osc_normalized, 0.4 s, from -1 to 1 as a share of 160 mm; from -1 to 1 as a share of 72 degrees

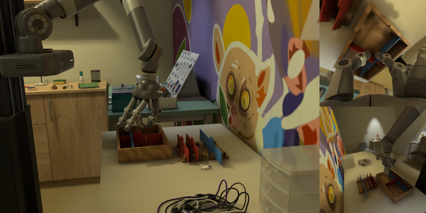R 481 -39 120, -8 0 -100, -70 -71 6, 12, tips 0 -18 176, 30 122 159, 0 16 178, -30 114 166. Camera 562 -1250 482, -2 97 -24, 100 2 -2

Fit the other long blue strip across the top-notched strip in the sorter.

[0.479, -0.097, 0.003, 0.037, -0.033, 0.614, 0.83, 0.000, 0.000, 0.000, 0.000, 0.008, -0.006, 0.000, 0.000, 0.000, 0.000, 0.013, -0.013]
